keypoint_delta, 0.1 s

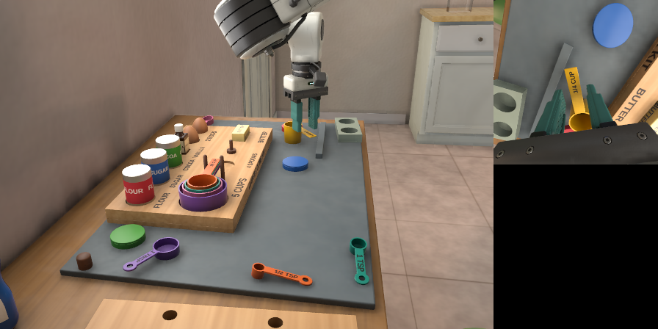R 129 360 1017, 0 100 0, -92 0 -40, 34. Base. Camera 436, -2 41 91, 100 4 0

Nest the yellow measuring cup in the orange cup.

R500508500500500500500500500 B500500500
